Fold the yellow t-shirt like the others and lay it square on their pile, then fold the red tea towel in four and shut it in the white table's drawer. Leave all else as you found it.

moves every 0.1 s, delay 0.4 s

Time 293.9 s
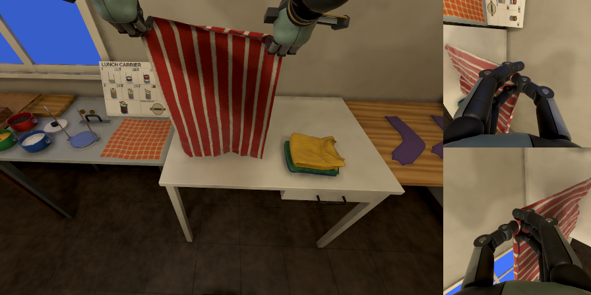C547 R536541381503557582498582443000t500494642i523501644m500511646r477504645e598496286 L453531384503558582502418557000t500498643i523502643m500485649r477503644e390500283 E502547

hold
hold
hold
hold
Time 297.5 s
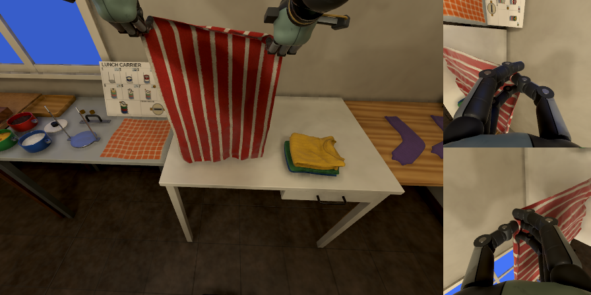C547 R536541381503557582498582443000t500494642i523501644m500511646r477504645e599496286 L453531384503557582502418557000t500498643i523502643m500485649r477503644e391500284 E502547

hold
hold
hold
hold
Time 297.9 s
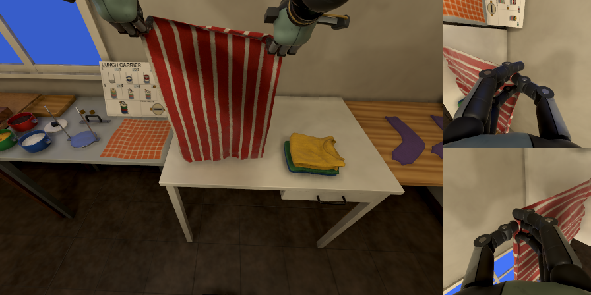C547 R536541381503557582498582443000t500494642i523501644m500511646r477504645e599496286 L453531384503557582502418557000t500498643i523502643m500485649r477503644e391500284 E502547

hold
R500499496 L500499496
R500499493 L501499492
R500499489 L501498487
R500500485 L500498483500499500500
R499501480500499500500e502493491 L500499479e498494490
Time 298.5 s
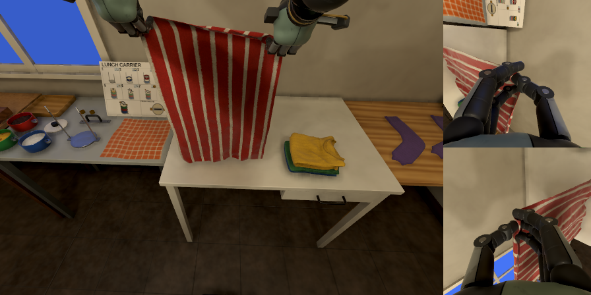C547 R536541381503557582498582443000t500494642i523501644m500511646r477504645e599496286 L453531384503557582502418557000t500498643i523502643m500485649r477503644e391500284 E502547

R499502477e501489486 L501499476e498490485
R499503476e502492488 L501499474500499501500e498491487
R499503476499499500500e503495492 L500499474e497495490
R500505477e502493490 L501500476499499500500e496497491
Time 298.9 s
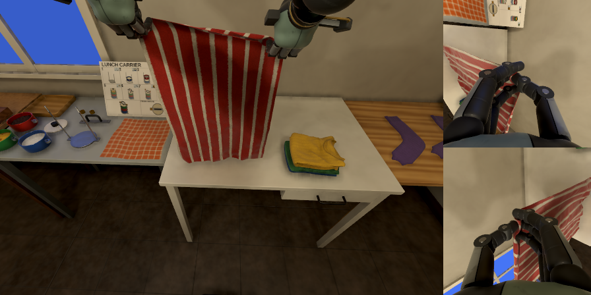C547 R535541377503557582497582443000t500494642i523501644m500511646r477504645e599496285 L453531379503557582501418557000t500498643i523502643m500485649r477503644e389499282 E502547

R500505477498499499500e499490486 L500501476498499500500e498494488
R500506475497500499500e499491487 L500501475497500500500e498492483
R499506473496500500500e501495491 L499503473496500500500e497494485
R499507474496500500500e502497494 L499505474496500500500e497497490
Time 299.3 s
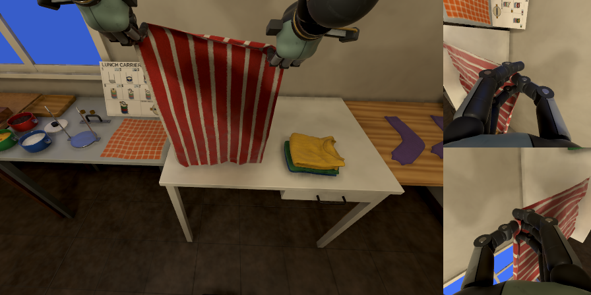C547 R535543367502557582498582443000t500494642i523501644m500511646r477504645e601492280 L453531369502557582502418557000t500498643i523502643m500485649r477503644e388496276 E502547

R500508478497500500500e502498496 L500507477496500500500
R501510483496500500500 L501509483496500500500
R501512488496500500500 L501509488496500500500
R500515491495500500500 L500513492496500500500
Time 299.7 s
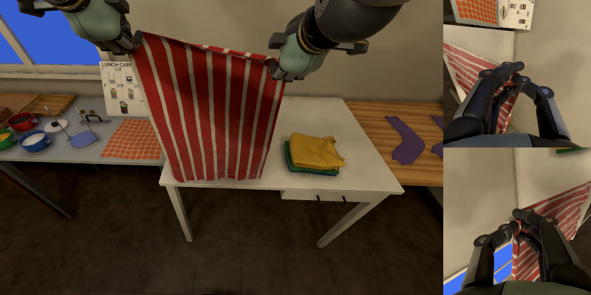C547 R535545357502560580499580440000t500494642i523501644m500511646r477504645e601488274 L453532358501560580501420560000t500498643i523502643m500485649r477503644e386493269 E502547

R500517494495500500500 L500516494496500500500
R500519495496500500500 L500519495495500500500
R501521495496500500500 L500521495495500500500
R501522496495500500500 L500522496495500500500
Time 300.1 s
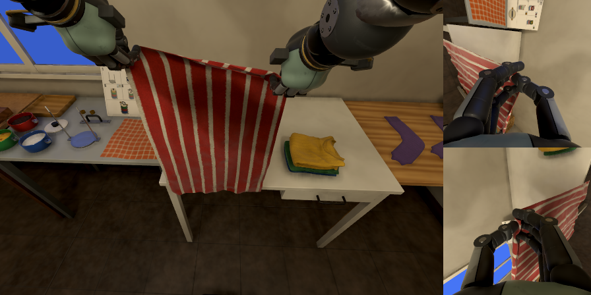C547 R534550350501564577499577436000t500494642i523501644m500511646r477504645e602488273 L453536351502565576501424565000t500498643i523502643m500485649r477503644e385493267 E502547

R500520497495500500500e498505508 L500521497496500500500
R500517498496500500500e498504507 L500518497496500500500
R500513499496500501500m500491497e500505507 L501513499496500500500
R501510505 L501509505497500501500
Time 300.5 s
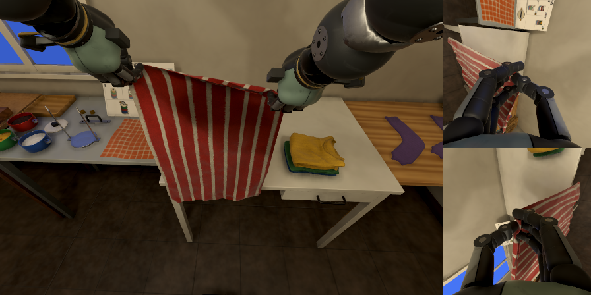C547 R534559347501569572499572431000t500494642i523501644m500511646r477504645e602490276 L453545349502570572501428570000t500498643i523502643m500485649r477503644e384495270 E502547

R501508512498500500500 L501507512498500501500
R501506520 L501506521e506502511
R501505527499500500500 L500505528499500500500e508502514
R501504531 L501504531499500500500e509503516
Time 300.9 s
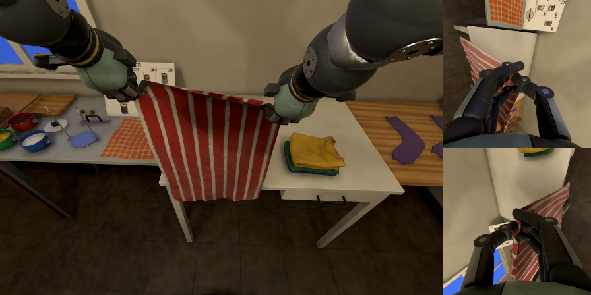C547 R534567347501574567499567426000t500494642i523501644m500511646r477504645e601491279 L452553349502574567501433574000t500498643i523502643m500485649r477503644e384497272 E502547

R501504531499500500500 L501505532499500500500e510504518
R501505529e497514517 L501506530e510504517
R501506528e497515517 L501506529e510505517
R502508528e495512515 L501507529500500499500e510506517
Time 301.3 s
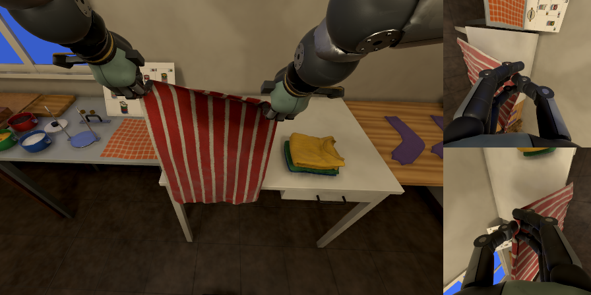C547 R535570356501576565499565424000t500494642i523501644m500511646r477504645e600495284 L453556358501576565502435576000t500498643i523502643m500485649r477503644e387498277 E502547

R502508529e493510513 L501508530e509510519
R501508530 L500509531e510512521
R500509531 L500510532e512510520
R501510530 L501510531
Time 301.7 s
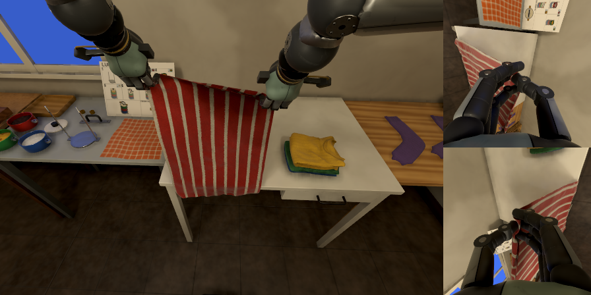C547 R535573369502577564499564423000t500494642i523501644m500511646r477504645e598500291 L453559372501577564502436577000t500498643i523502643m500485649r477503644e392499284 E502547

R501511529 L501510530
R502511528501500501500 L501511529
R501512526 L501512527
R501513525 L501513526
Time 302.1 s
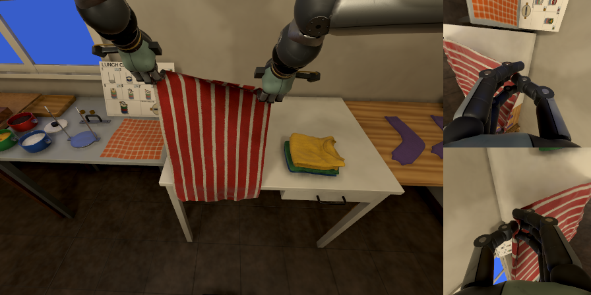C547 R535578383502577564499564423000t500494642i523501644m500511646r477504645e594504296 L453564386501577564501436577000t500498643i523502643m500485649r477503644e396503292 E502547

R501514525 L500513526
R501515525 L501515525
R502516524 L500516524
R502517522 L500516523
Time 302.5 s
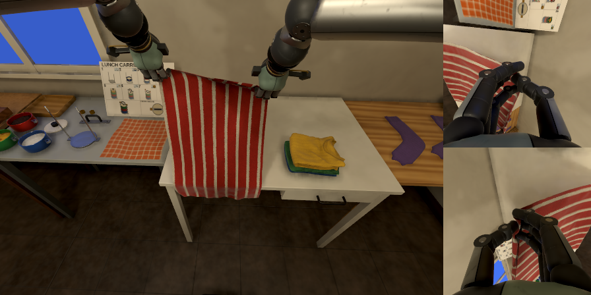C547 R535583396501577564499564423000t500494642i523501644m500511646r477504645e590510302 L453569399501577564501436577000t500498643i523502643m500485649r477503644e402507299 E502547

R501517522 L501517523
R501518522 L501518522
R501519521e481517511 L501519521e520514514
R501517517 L500517518
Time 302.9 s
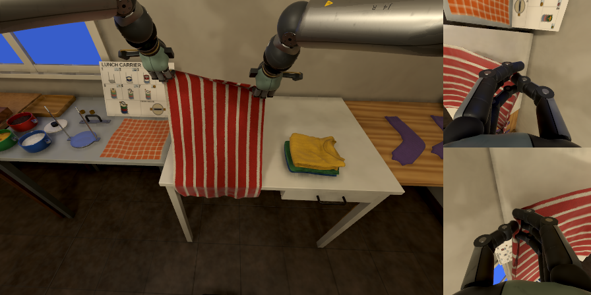C547 R536590407501577564499564423000t500494642i523501644m500511646r477504645e585516307 L454576411501577564501436577000t500498643i523502643m500485649r477503644e408512306 E502547

R501513512 L500513513
R501508507 L500509507
R501505504 L500504504
R501502501 L500501501
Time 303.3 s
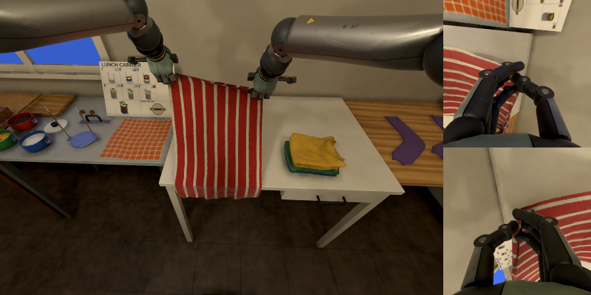C547 R536598417501577564499564423000t500494642i523501644m500511646r477504645e578523312 L454585422501577564501436577000t500498643i523502643m500485649r477503644e414518311 E502547

hold
hold
hold
hold
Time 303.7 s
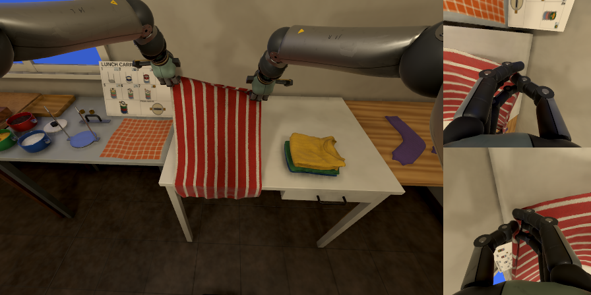C547 R536603422501577564499564423000t500494642i523501644m500511646r477504645e575527314 L454589426501577564501436577000t500498643i523502643m500485649r477503644e418522314 E502547

hold
hold
hold
hold
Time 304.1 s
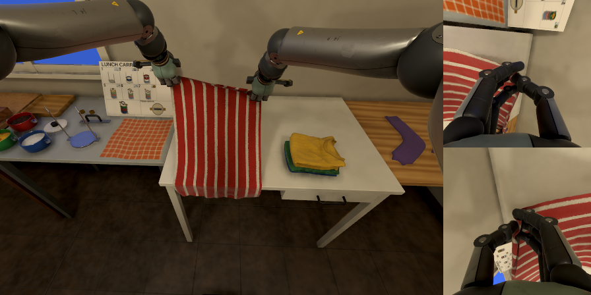C547 R536603422501577564499564423000t500494642i523501644m500511646r477504645e575527314 L454590427501577564501436577000t500498643i523502643m500485649r477503644e418522314 E502547

hold
R501497501 L500498501501500500500
R501496503501501500500 L500497504
R501495506502501500500 L500495507502500501500
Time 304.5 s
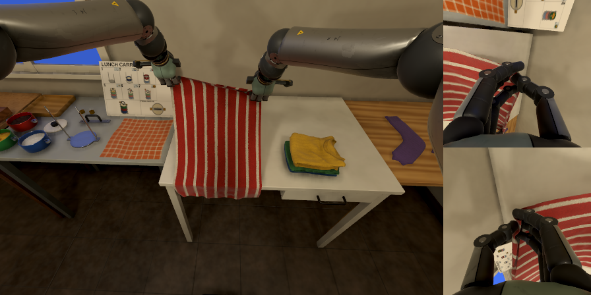C547 R536603422501577564499564423000t500494642i523501644m500511646r477504645e575527314 L454590427501577564501436577000t500498643i523502643m500485649r477503644e418522314 E502547

R501494508503500500500 L500494510503500501500
R501493509503500500500 L500494512504500500500
R501493509503500500500 L501494512
R501492509504500500500e496510504 L500494511503499500500
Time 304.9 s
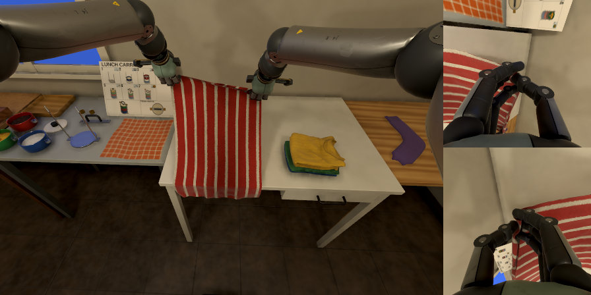C547 R536602424501576565498565424000t500494642i523501644m500511646r477504645e574527314 L454589428501576565502435576000t500498643i523502643m500485649r477503644e419522314 E502547

R502493508504500500500e497512505 L500493511504499500500
R502495506 L500494508503500500500
R501496504502500500500 L500496505502500500500
hold
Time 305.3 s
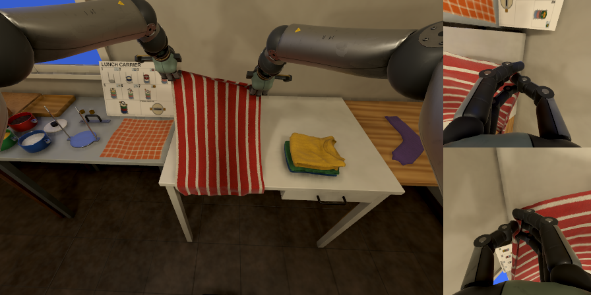C547 R536600428501573568499568427000t500494642i523501644m500511646r477504645e572528315 L454587434501573568502432573000t500498643i523502643m500485649r477503644e422524316 E502547

hold
R501498498
hold
hold
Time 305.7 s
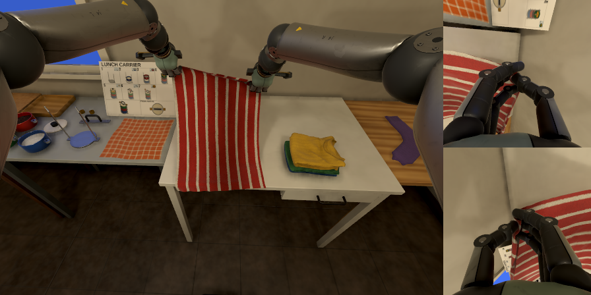C547 R536598431501571571499571429000t500494642i523501644m500511646r477504645e572530316 L454585438501571571501429571000t500498643i523502643m500485649r477503644e424525317 E502547

hold
hold
hold
hold
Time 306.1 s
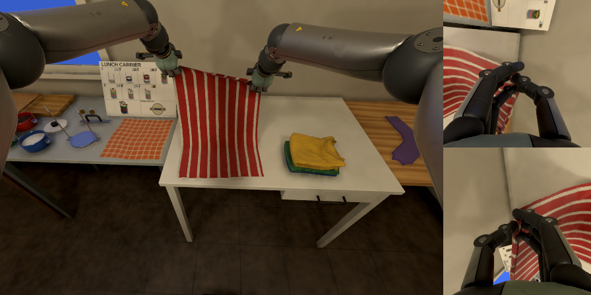C547 R536598431501571571499571429000t500494642i523501644m500511646r477504645e572530316 L454585438501571571501429571000t500498643i523502643m500485649r477503644e425525317 E502547

hold
hold
hold
hold
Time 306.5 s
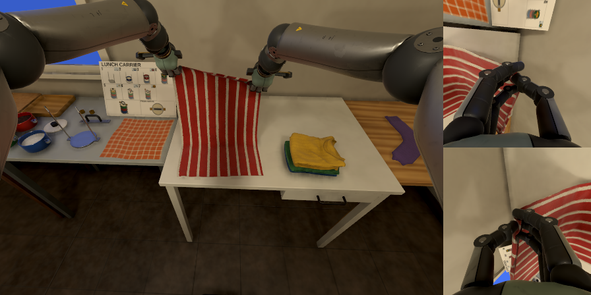C547 R536598431501571571499571429000t500494642i523501644m500511646r477504645e572530316 L454585438501571571501429571000t500498643i523502643m500485649r477503644e425525317 E502547

hold
hold
hold
hold
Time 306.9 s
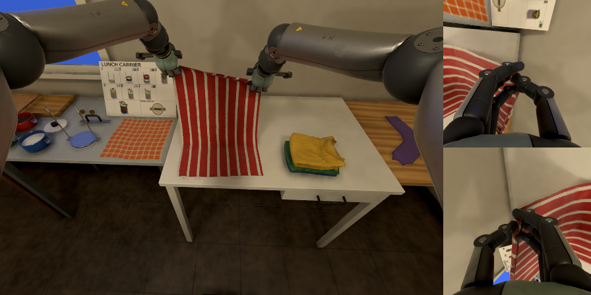C547 R536598431501571571499571429000t500494642i523501644m500511646r477504645e572530316 L454585438501571571501429571000t500498643i523502643m500485649r477503644e425525317 E502547

R501502500 L500501499
R501505503499500500500 L500505499
R501511506499499500500 L500510500499499500500
R501515508499499500500 L499514501498498500500
R502520510498498500500 L500518500498498500500
R502522511498498500500 L501521499498498500500
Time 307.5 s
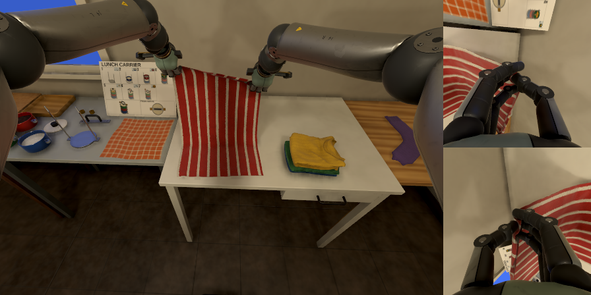C547 R536598432501571571499571429000t500494642i523501644m500511646r477504645e572531316 L454585438501571571501429571000t500498643i523502643m500485649r477503644e425525317 E502547

R501523507498498500500 L501521499498497500500
R501522503498498500500 L500521498498497500500
R502522500497498500500 L500520496498499500500
R502522498497499500500 L500520494498500500500
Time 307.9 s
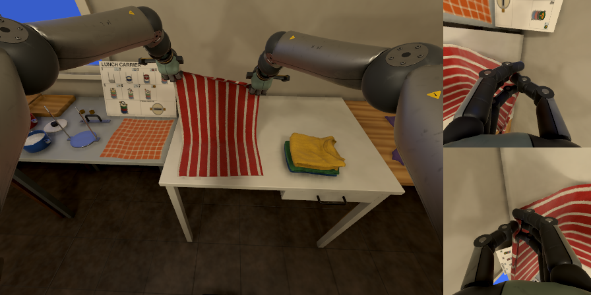C547 R536605436500573569500569427000t500494642i523501644m500511646r477504645e567537318 L454592439500572569500431572000t500498643i523502643m500485649r477503644e427529319 E502547

R502521497496500499500 L500518492498500500500
R503518496496501499500 L500516490498500500500
R501510491496500500500e475523497 L499510486
R502506485495500500500e492508499 L500506481
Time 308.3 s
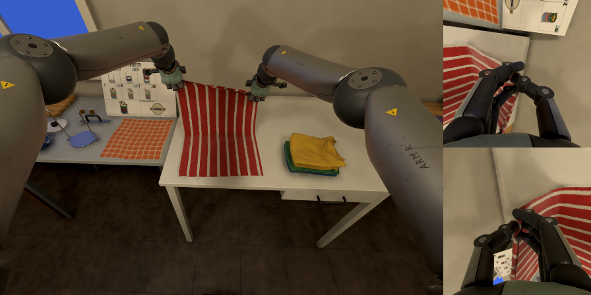C547 R536615439498576565502565424000t500494642i523501644m500511646r477504645e560546319 L454602439498575566498433575000t500498643i523502643m500485649r477503644e430534320 E502547

R503504476495501500500e520491502 L501503475e480500496
R503500470496501500500e541483504 L502502472
R503498471496500500500e536486501 L502504471
R503504472494499500500 L502505472
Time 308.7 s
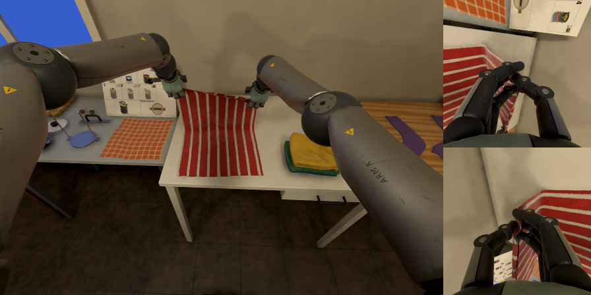C548 R536623438498580560503560420000t500494642i523501644m500511647r477504645e549556318 L455609435498576565498435576000t500498643i523502643m500485649r477503644e427536320 E502547

R501508473494499500500 L500510472
R500508476495500500500 L500509475
R501513476494500500500 L501515474
R502515478494500500500 L501516474
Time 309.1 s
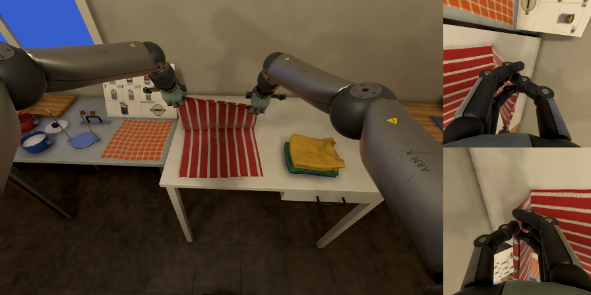C547 R537626429499584555502555416000t500494642i523501644m500511647r477504645e564551319 L455612425498576565498435576000t500498643i523502643m500485649r477503644e416534318 E502547

R502516478494500500500 L501517475501500500500
R502517478495500500500 L501518475
R501517479495500500500 L501519475
R501517480494500500500 L501518476
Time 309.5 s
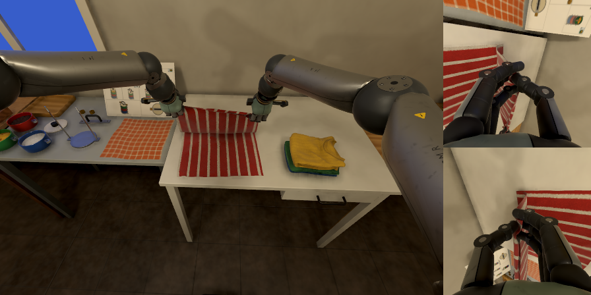C547 R537630419499588547503547412000t500494642i523501644m500511647r477504645e572548319 L455616414498576565498435576000t500498643i523502643m500485649r477503644e409534315 E502547

R501516480494500500500 L501518477
R501516481494500500500 L501517478501500500500
R502517481494500500500 L501518478e497506499
R501517481494500500500 L501519478
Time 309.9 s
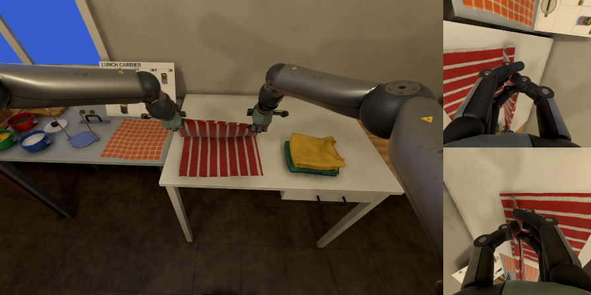C547 R538638410499592540503540409000t500494642i523501644m500511647r477504645e575550318 L456625403498575566498434575000t500498643i523502643m500485649r477503644e404537313 E502547

R502517482494500499500i500499499 L501518478
R502517483494500499500 L501519478
R501516483494500500500 L500519480501500500500
R501514484494500500500 L500519481e495517498
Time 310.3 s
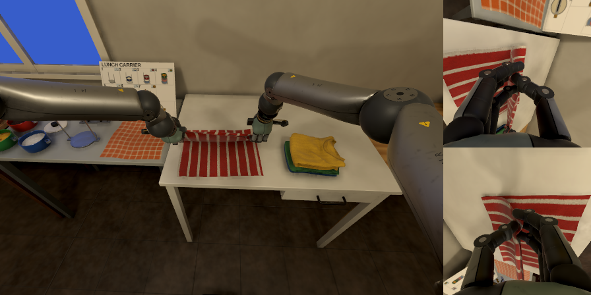C547 R538646402499595532503532405000t500494642i523501644m500511647r477504645e576553318 L456633394498575566498434575000t500498643i523502643m500485649r477503644e401540312 E502547

R501513486494500500500 L501518481e493522498
R501512487494500500500 L501518482
R501511488494500500500 L501518482
R502510488494500500500 L501518483
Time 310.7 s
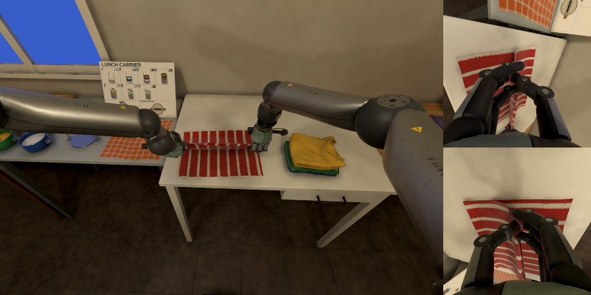C547 R538653395500597523503523403000t500494642i523501643m500511647r477504645e576557318 L456642385498575567498433574000t500498643i523502643m500485649r477503644e400544312 E502547

R502509489495500500500 L501518483
R501509490495500500500 L501518483
R501507492495500500500 L501514487e498515498
R501504494496500499500 L501512490e495518496
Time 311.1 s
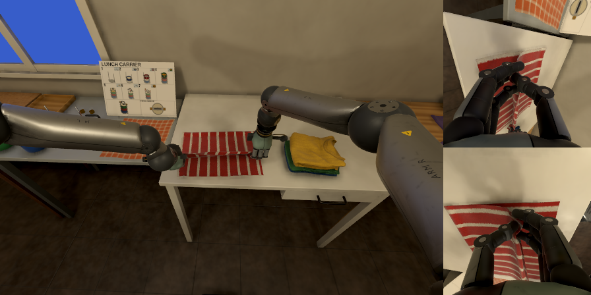C547 R539659389500599514503514401000t500494642i523501643m500511647r477504645e573560318 L457650378498574567498433574000t500498643i523502643m500485649r477503644e397551311 E502547

R501502495 L500508492
R500501495498500500500 L500505494
R502500497
hold
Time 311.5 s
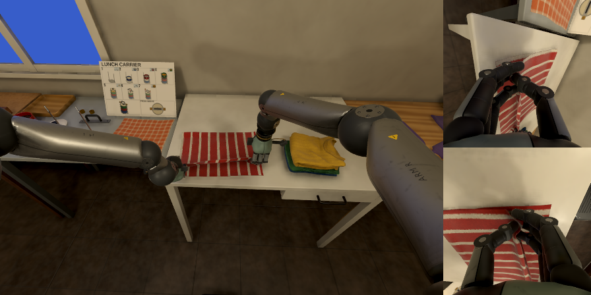C547 R539663386500600506503506400000t500494642i523501643m500511647r477504645e569562319 L457658372497574567498433574000t500498643i523502643m500485649r477503644e396557311 E502547

hold
hold
hold
R500500497t500507497i500501501m500492497r500499499
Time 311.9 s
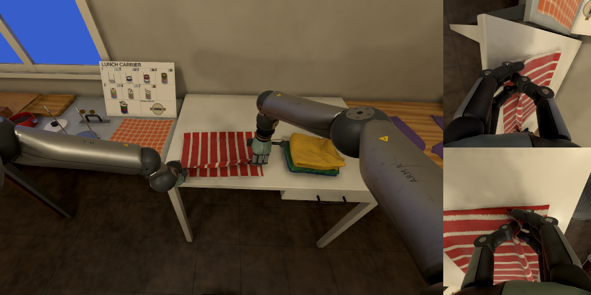C547 R539664385500600503503503400000t500494642i523501643m500511647r477504645e567563319 L457661370497574567498433574000t500498643i523502643m500485649r477503644e396560310 E502547

R501501496t500496500i500511503m500501499r500508501
R501501495t500480502i500523503m500515500r500522502
R501500494t500471503i500527502m500522500r500527502
R500499493t500475502i500519501r500522501
R499498492i500515500m500512500
R500498492
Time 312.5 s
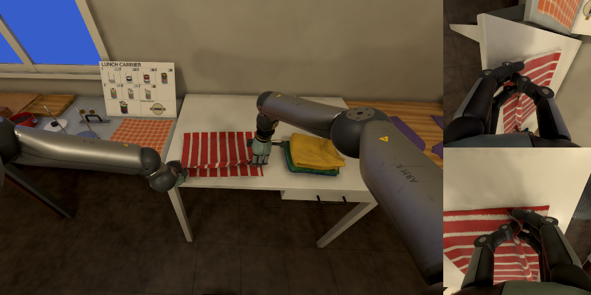C547 R539664384500600503503503400000t500493642i523503644m500511647r477506645e567564319 L457661370498574567498433574000t500498643i523502643m500485649r477503644e396560310 E502547

R500497493
R500495493
R501494493
R501493493
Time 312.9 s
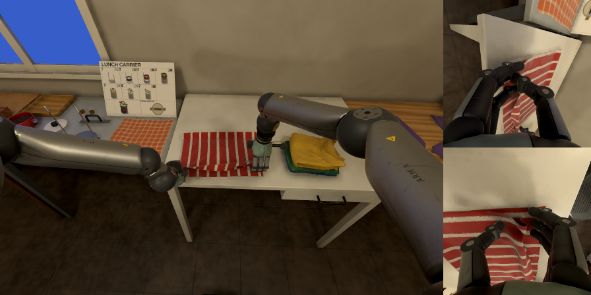C547 R539665382500600503503503400047t500467645i523529647m500532647r477532647e570563318 L457661370497574567498433574000t500498643i523502643m500485649r477504644e396560310 E502547

R500491493
R500488493
R500486493
R500484493
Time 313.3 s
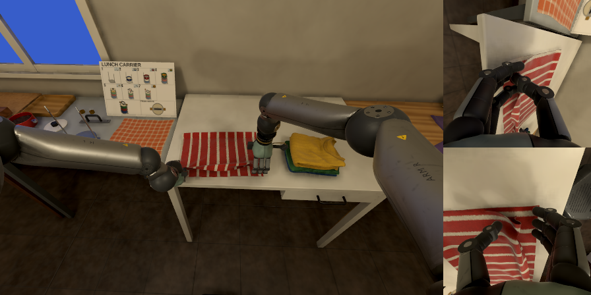C547 R539663380500600503503503400052t500464645i523534646m500534647r477534647e574562318 L457661370497574567498433574000t500498643i523502643m500485649r477504644e396560310 E502547

R500482493
R500480493
R500481494
R500488496
